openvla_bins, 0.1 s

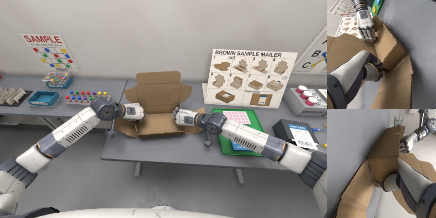R 83 38 737, -13 -21 97, -99 5 -12, 0, tips 15 40 123, 19 52 125, 4 52 124, -11 51 119, -27 53 109. L -130 50 711, -4 26 97, -99 10 -7, 0, tips 15 -38 125, 24 -52 126, 6 -54 126, -10 -40 66, -21 -39 60. Base. Head 3 50. Camera 620, 0 -64 -77

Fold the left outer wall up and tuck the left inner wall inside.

128 128 128 128 128 128 0 128 128 128 128 128 128 128 128 128 128 128 128 128 128 128 128 128 128 128 128 128 0 130 120 122 127 132 126 128 132 125 128 128 128 129 128 128 128 128 128 128 128
